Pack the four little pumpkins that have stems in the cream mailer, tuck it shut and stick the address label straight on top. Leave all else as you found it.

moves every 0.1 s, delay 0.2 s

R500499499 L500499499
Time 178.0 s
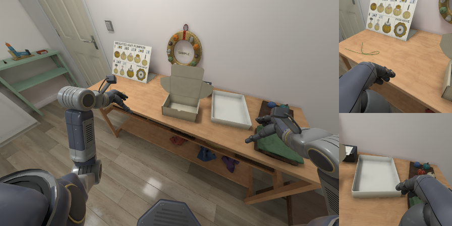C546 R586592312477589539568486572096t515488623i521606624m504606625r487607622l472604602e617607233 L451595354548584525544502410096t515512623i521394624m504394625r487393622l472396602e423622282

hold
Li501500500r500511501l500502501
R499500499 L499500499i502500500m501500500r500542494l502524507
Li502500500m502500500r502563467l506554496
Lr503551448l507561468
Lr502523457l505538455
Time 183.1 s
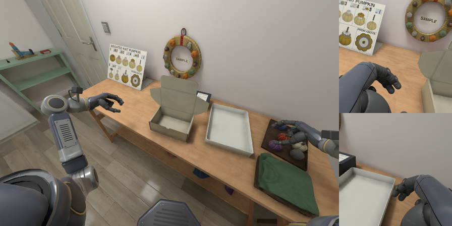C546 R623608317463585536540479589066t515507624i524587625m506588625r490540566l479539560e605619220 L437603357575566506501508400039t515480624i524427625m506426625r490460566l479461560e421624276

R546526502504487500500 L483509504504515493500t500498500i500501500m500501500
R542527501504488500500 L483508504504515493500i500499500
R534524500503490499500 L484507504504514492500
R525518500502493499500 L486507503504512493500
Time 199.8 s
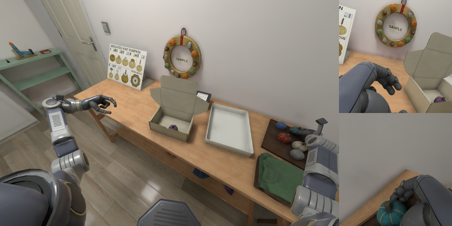C546 R696643346504564577600500495041t515519624i524575625m506575625r490541565l479539559e610611253 L425608360584550481466522409035t515478624i524429625m506428625r490460566l479461560e412612286

Rt501513497i500492499m500492498r499500497l501500498
Rl500500498
Rt500509498m499494499r500500497l500500498
Rt500505499i500496500m499495500l500500498
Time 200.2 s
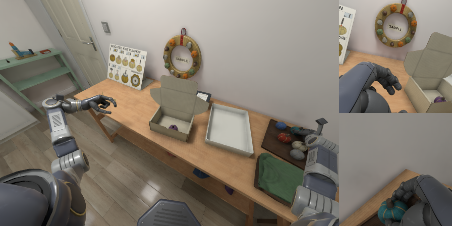C546 R696643346504564577600500495021t516532622i523567624m507567624r490541561l479540556e610611253 L425608360584550481466522409035t515478624i524429625m506428625r490460566l479461560e412612286

R499494498500499500500t500501500i500498500m500497500r500501497l500501498
R500486497500497500500t500500501i500498500
R499476495499495500500t500501500i500498500m500498500r500502499e508494492
R496467494499493501500t500502500i500499500r500501501l500500501
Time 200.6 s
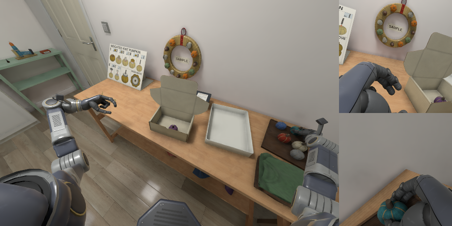C546 R695643345503564577600500496022t515530623i524567625m506567625r490541558l479540553e610611253 L425608360584550481466522409035t515478624i524429625m506428625r490460566l479461560e412612286

R485468496499490503500t500503500r500500503l501500502
R470476501499487504500t500502500r500499503l501499503
R457486506498486505500r500499503
R451492509498485506500r500499503l500499502
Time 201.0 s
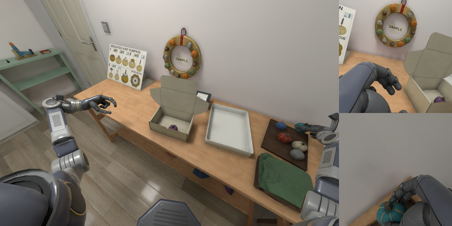C546 R692631344494565576600502506028t515525625i524567625m506568626r490542559l478541553e613609249 L425608360584550481466522409035t515478624i524429625m506428625r490460566l479461560e412612286

R449495510498485506500m500498500l500500502e496506495
R449496509498485506500t500503499r500500502l500500502
R448497508498485506500
R448496506499485506500r500500501
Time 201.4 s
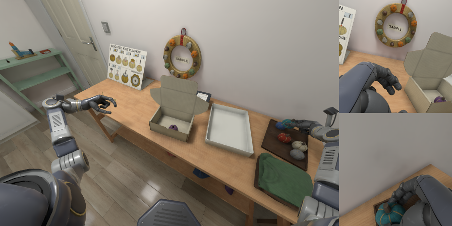C546 R672627347473566570596510527029t515524625i524567625m506568626r490541563l479539556e611612246 L425608360584550481466522409035t515478624i524429625m506428625r490460566l479461560e412612286

R448496503499485506500r500500501l500500501
R448495499498486505500e494506496
R447495495498487504500e494507494
R448495491498488504500
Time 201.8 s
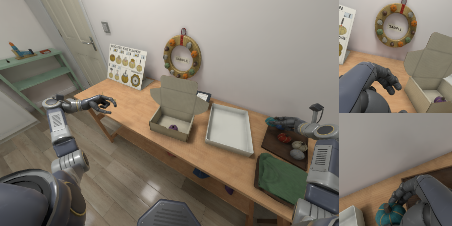C546 R649625350453564560586519547030t515523625i524567625m507568626r490541564l479539558e608616246 L425608360584550481466522409035t515478624i524429625m506428625r490460566l479461560e412612286

R449496487499488504500
R451496484499489503500
R452495481499490503500
R452495479499490503500e487511489
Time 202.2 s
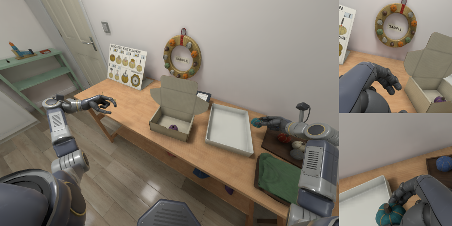C546 R625623346439563549575525561030t515523625i524567625m507568626r490541564l478539558e603621243 L425608360584550481466522409035t515478624i524429625m506428625r490460566l479461560e412612286

R452495477499491502500e486511488
R453495477499492501500
R452495479499492501500
R450496483499492501500
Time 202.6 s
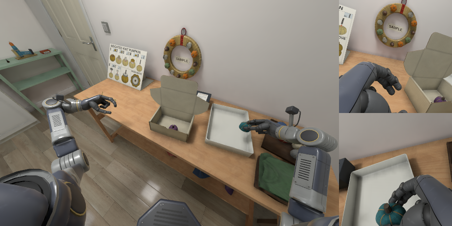C546 R603621337431562538565528571030t515523625i524567625m507568626r490541564l478539558e597626238 L425608360584550481466522409035t515478624i524429625m506428625r490460566l479461560e412612286

R449497488500492501500r500500501
R448497493500493501500e487506500
R447496499500493500500
R448496503500494500500
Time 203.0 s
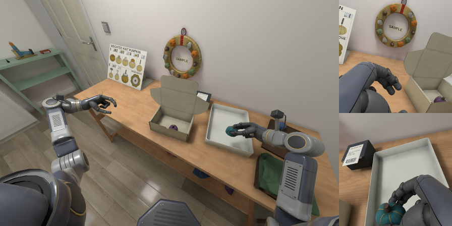C546 R581619330427561530556529578030t514523625i524567625m507568626r490541565l478539558e588631236 L425608360584550481466522409035t515478624i524429625m506428625r490460566l479461560e412612286

R448497507501495500500
R448498511501495500500
R449498515501496499500e506495521
R450498518502496499500e508492526
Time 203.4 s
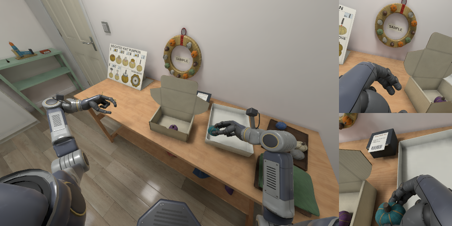C546 R558618331425561523549529582030t514523625i524567625m507568626r490541565l478539558e584632239 L425608360584550481466522409035t515478624i524429625m506428625r490460566l479461560e412612286

R451499521502497499500e506490531
R453499523502497499500e503488536
R454498524502497499500e499487538
R454499525502498499500e495486540
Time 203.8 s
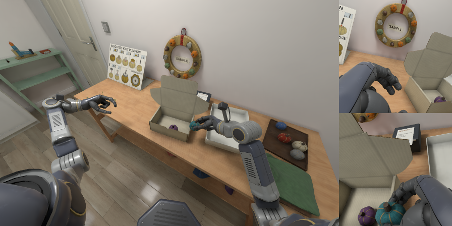C546 R533618340424562519544526586030t514523625i524567625m507568626r490541565l478539558e587628254 L425608360584550481466522409035t515478624i524429625m506428625r490460566l479461560e412612286

R454499526502498499500e491484540
R454498526502498499500e487483539
R454498526502498499500e482482537
R455499525502498499500e479482535
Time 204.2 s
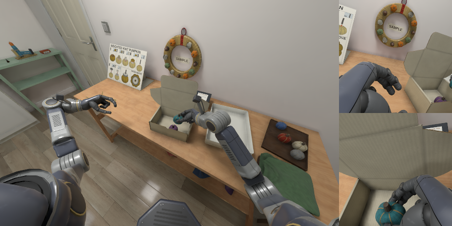C546 R515618350425563518541524588030t514523625i524567625m507568626r490541565l478539558e585623267 L425608360584550481466522409035t515478624i524429625m506428625r490460566l479461560e412612286

R459505523502498500500e478485528
R466517520502499500500e479492517
R478529514
R492539506501500500500
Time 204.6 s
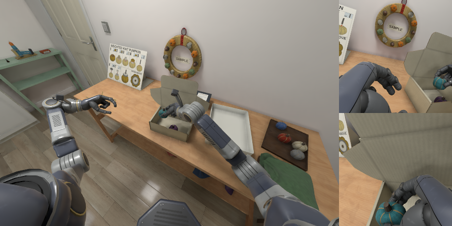C546 R495619361425564516538521590030t514523625i524567625m507568626r490541565l478539558e577615282 L425608360584550481466522409035t515478624i524429625m506428625r490460566l479461560e413612286

R501540500
R503534499i500499500
R502527499e500506493
R501522499
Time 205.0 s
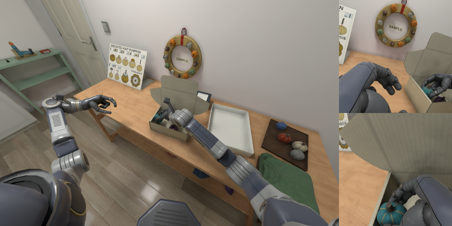C546 R488634365425564517537520591030t514523625i524567625m507568626r490541565l478539558e572619280 L425608360584550481466522409035t515478624i524429625m506428625r490460566l479461560e413612286

R501514499
R501506499
hold
hold
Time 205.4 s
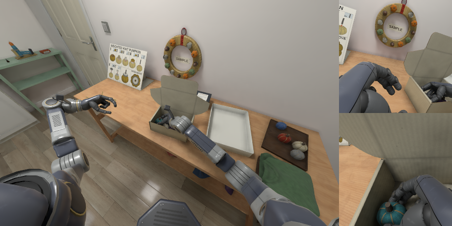C546 R489643365425564517537520591030t514523625i524568626m507568626r490541565l478539558e572621277 L425608360585550481466522409035t515478624i524429625m506428625r490460566l479461560e413612286

hold
hold
R502498499
hold
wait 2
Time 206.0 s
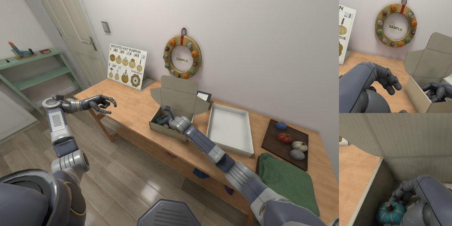C546 R489644365425564517537520591030t514523625i524568626m507568626r490541565l478539558e572621277 L425608360584550481466522409035t515478624i524429625m506428625r490460566l479461560e413612286

Rt501502500i499500500m500500499
R501498499t500494500i500508500m500508499l501500501
Rt500486500i500516500m500516499
R501497499t500485500i500517500m500517500r500499501
R501497499t501488499i500512499m500513499
